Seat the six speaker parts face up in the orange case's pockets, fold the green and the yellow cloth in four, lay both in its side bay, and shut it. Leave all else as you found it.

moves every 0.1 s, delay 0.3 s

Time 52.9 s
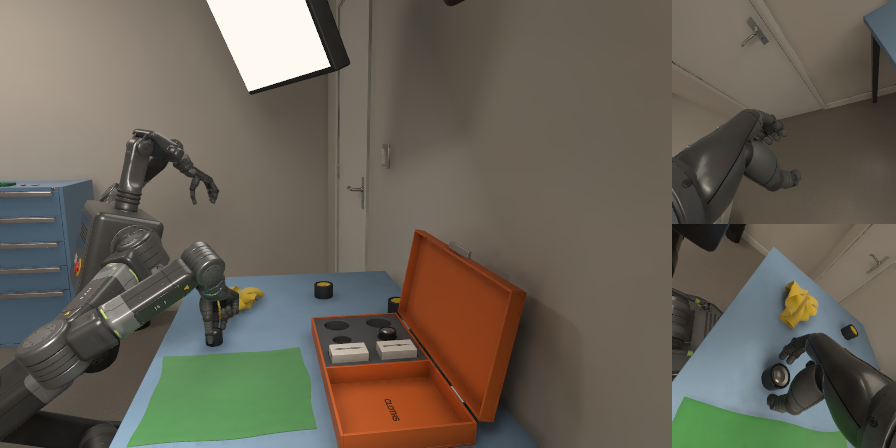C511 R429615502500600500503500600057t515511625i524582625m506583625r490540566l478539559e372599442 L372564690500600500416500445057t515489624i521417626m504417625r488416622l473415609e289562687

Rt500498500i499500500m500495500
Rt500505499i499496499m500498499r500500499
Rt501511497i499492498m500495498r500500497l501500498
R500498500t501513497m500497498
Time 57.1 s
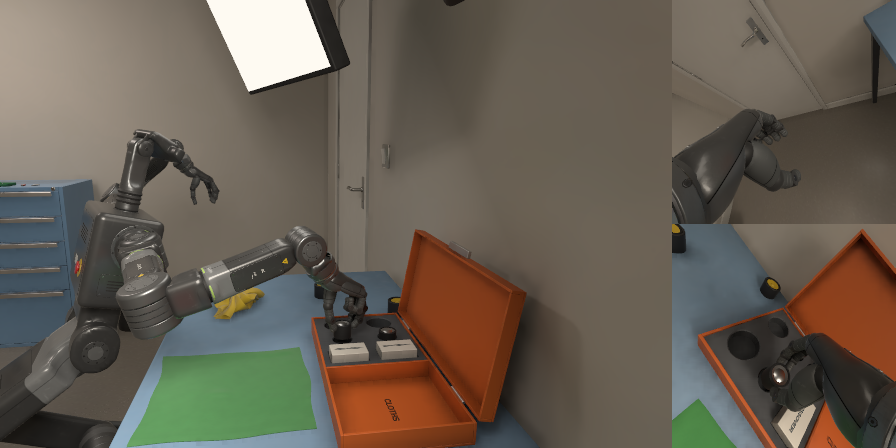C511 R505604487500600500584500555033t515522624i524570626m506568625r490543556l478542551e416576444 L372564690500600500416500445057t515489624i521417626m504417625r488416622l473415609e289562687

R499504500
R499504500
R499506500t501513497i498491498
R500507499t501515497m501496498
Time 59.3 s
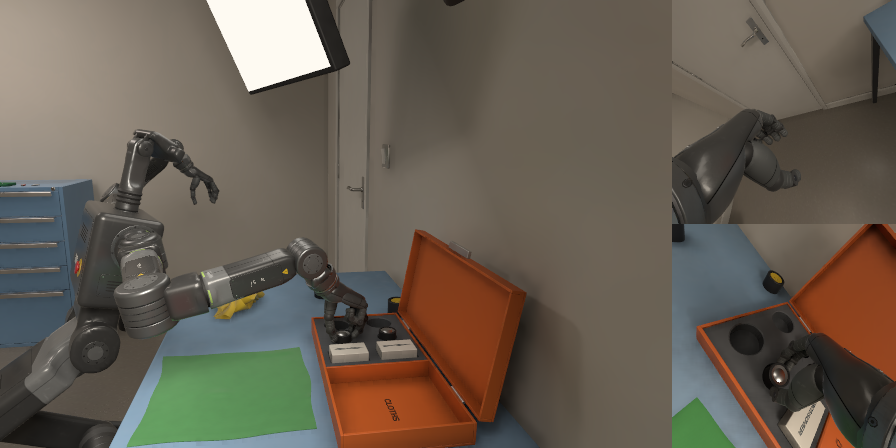C511 R505610487500600500584500555033t516521624i524571625m506568625r490543556l478542551e415576444 L372564691500600500416500445057t515489624i521417626m504417625r488416622l473415609e289562687

Ri500501500
Rt500498500i500502500m500502500
Rt500498500i500502500m500503500
Rt500496500i500504500m500504500
Rt500494500i500506500m500508500r500498504l500498504
Rl500499503
Rt500499500r500498507l501498506
Rl500500503
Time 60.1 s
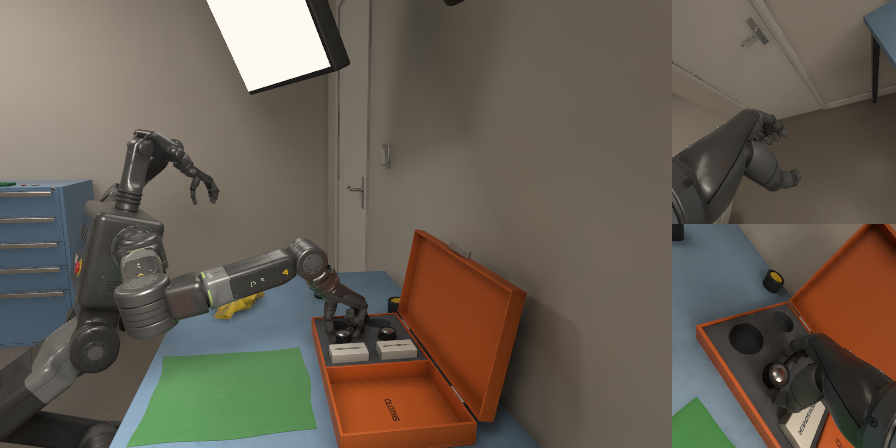C511 R505610487500600500584500555041t515517624i524575625m506572625r490543556l478542551e415576444 L372564690500600500416500445057t515489624i521417626m504417625r488416622l473415609e289562687

R499489501l500500503
R499475502t500499500m500501500r500500502l500500502
R497467513500502500500t500494500i500506500m500507500r500500502
R494468529500504500500t500488500i500512500m500512500
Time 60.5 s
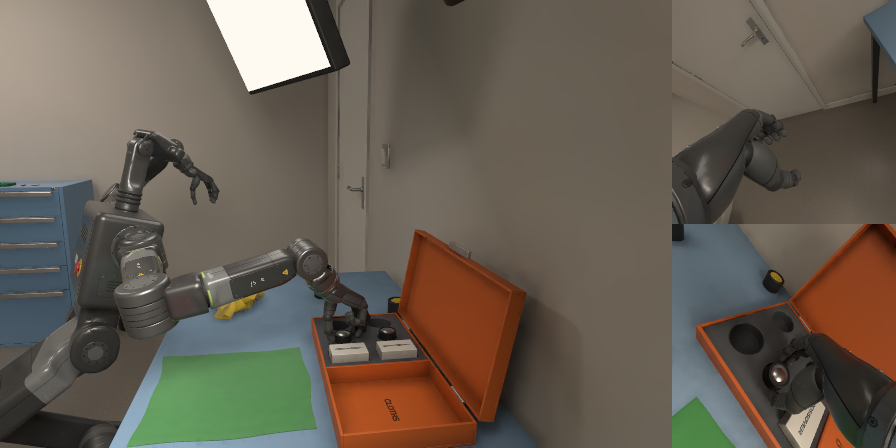C511 R505610487500600500584500555048t515515624i524579625m506578625r490540563l478540557e415576444 L372564690500600500416500445057t515489624i521417626m504417625r488416622l473415609e289562687

R492478542500506500500t500488500i500512500m500512500r500500502l501500501
R491491550500507500500m500508500
R490499552500507500500
R490501553500507500500
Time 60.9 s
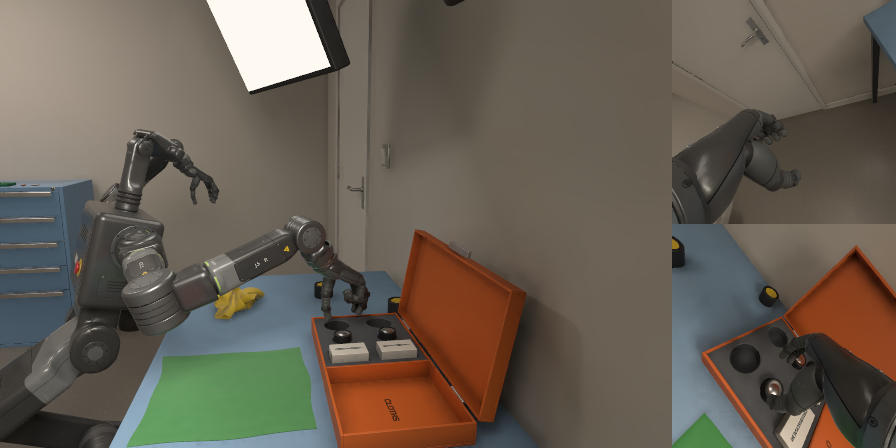C511 R504598495500600501586500551065t515507624i524587626m506587625r490540565l478540558e419575445 L372564690500600500416500445057t515489624i521417626m504417625r488416622l473415609e289562687

R490500552500507500500
R490500552500507500500
R489501553500507500500
R489501553500507500500e531492530
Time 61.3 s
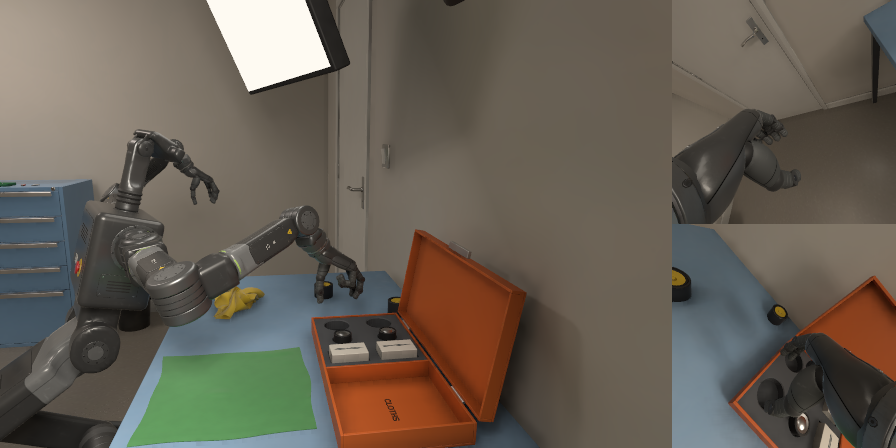C511 R501598517500600500591500542075t515502624i524592625m506592625r490540566l479540559e427573450 L372564691500600500416500445057t515489624i521417626m504417625r488416622l473415609e289562687

R490500552500507500500e530490534
R490499552500507500500e530491538
R490501552500507500500e529491543
R490501551500507500500
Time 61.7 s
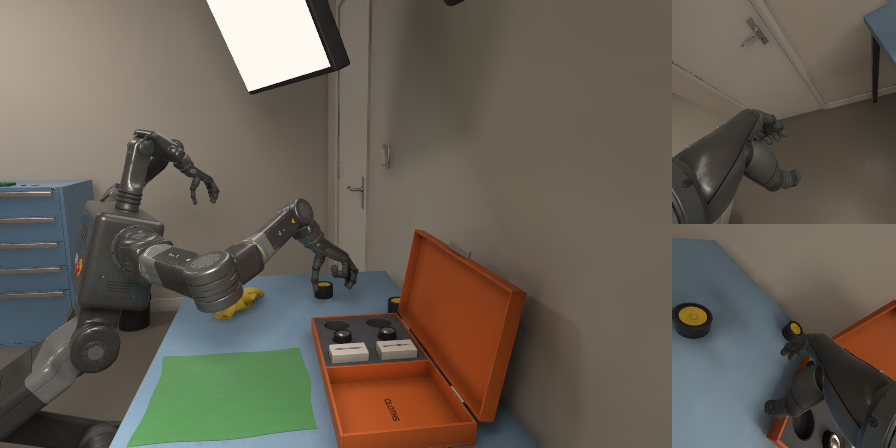C511 R498598540500600500595500532075t515502624i524592625m506592625r490540566l479540559e440571461 L372564691500600500416500445057t515489624i521417626m504417625r488416622l473415609e289562687

R490499551501507499500
R490501551501507500500
R491500545500506500500
R492500536500505500500
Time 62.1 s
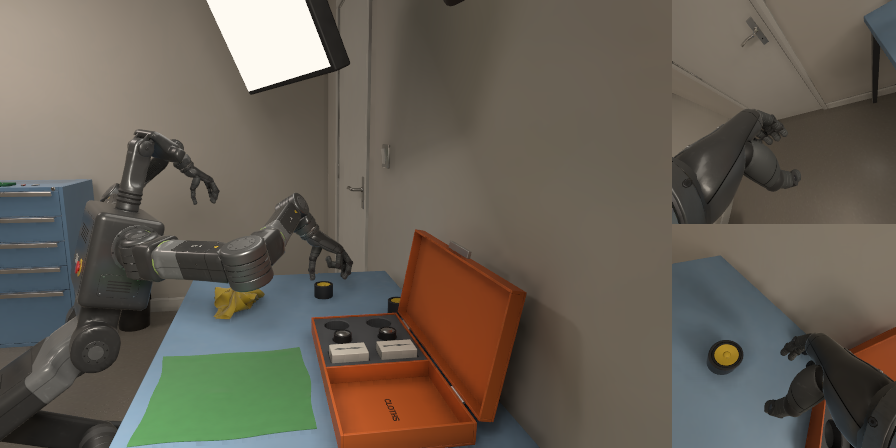C511 R495599562500600500598501522075t515502624i524592625m506592625r490540566l479540559e453567478 L372564691500600500416500445057t515489624i521417626m504417625r488416622l473415609e289562687

R495500521e505495524
R498500508500501500500
hold
hold
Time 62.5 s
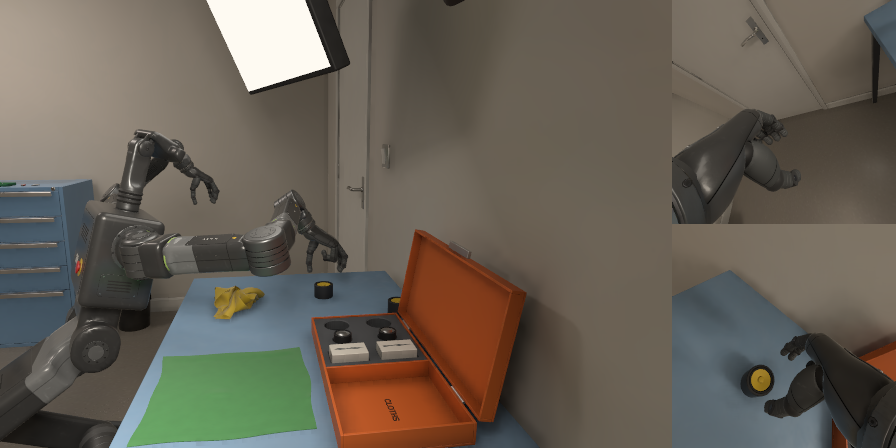C511 R492600581500600500599501514075t515502624i524592625m506592625r490540566l479540559e461564499 L372564691500600500416500445057t515489624i521417626m504417625r488416622l473415609e289562687

hold
hold
hold
R500499498
hold
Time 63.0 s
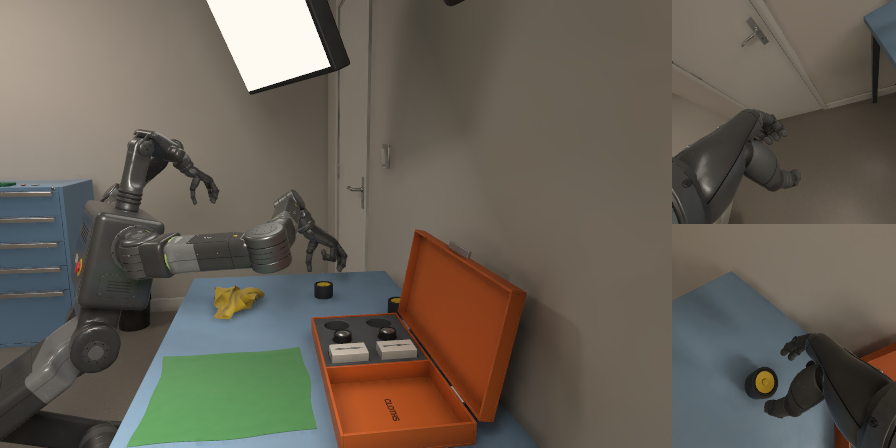C511 R492600582500600500599501513075t515502624i524592625m506592625r490540566l479540559e461564500 L372564691500600500416500445057t515489624i521417626m504417625r488416622l473415609e289562687

hold
hold
R499509499
R498520500501500499500
R498525500
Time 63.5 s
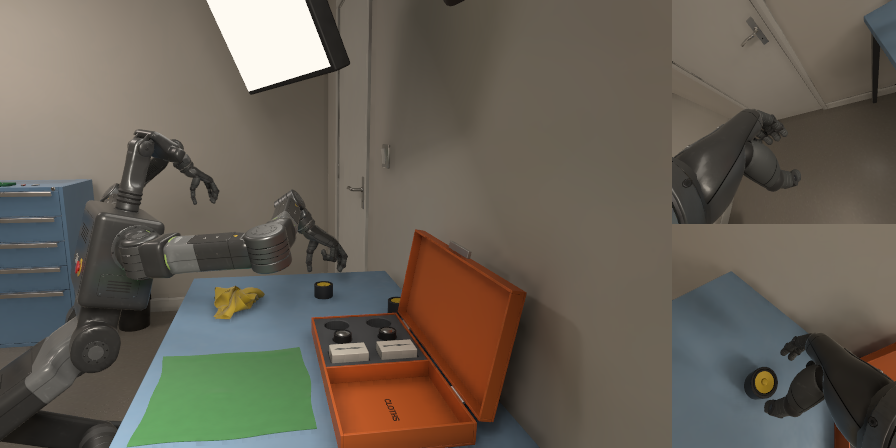C511 R492600581500600500599501514075t515502624i524592625m506592625r490540566l479540559e461564499 L372564691500600500416500445057t515489624i521417626m504417625r488416622l473415609e289562687

R498523500
R499519499
R499514499
R500506499
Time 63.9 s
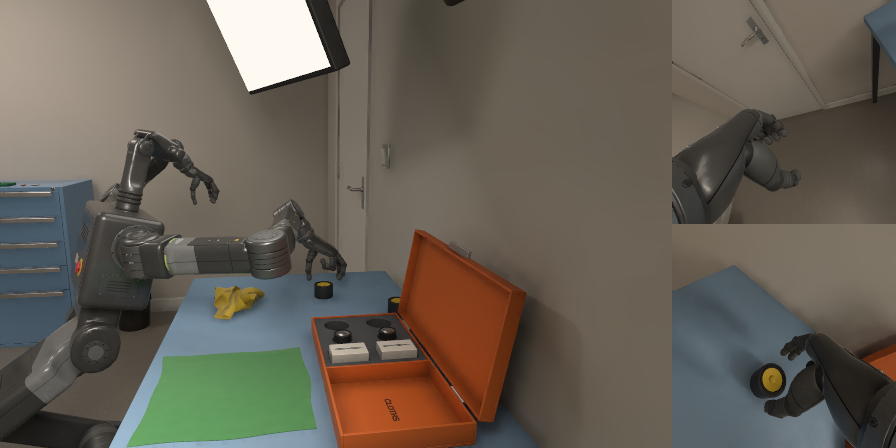C511 R492609582500600500599500513075t515502624i524592625m506592625r490540566l479540559e462568499 L372564691500600500416500445057t515489624i521417626m504417625r488416622l473415609e289562687

hold
hold
Rt500503500i500497500m500497500
Rt500509500i500492500m500491500
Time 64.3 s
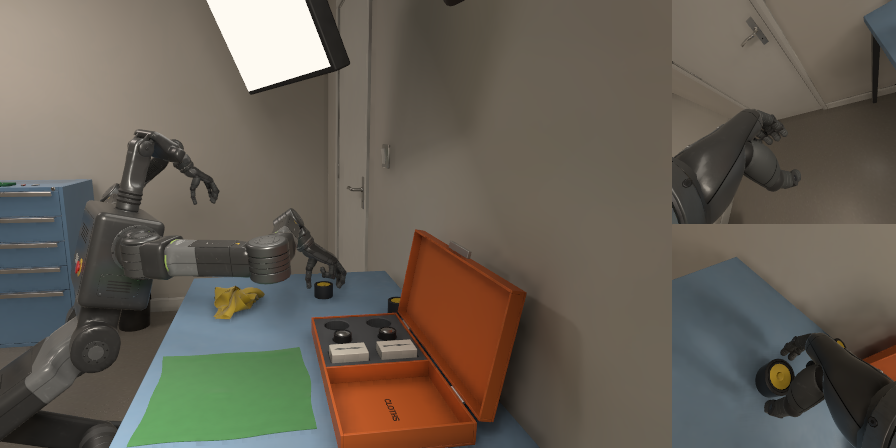C511 R492613582500600500599500514075t515502624i524592625m506592625r490540566l479540559e462570499 L372564691500600500416500445057t515489624i521417626m504417625r488416622l473415609e289562687

Rt500512500i500488500m500488500
Rt500512500i500488500m500488500
Rt500503500i499499500m500499500
Rt500506500i499499500m500499500r500500498l500500499
Rt500513499i499496500m500497499r500500497l500500497
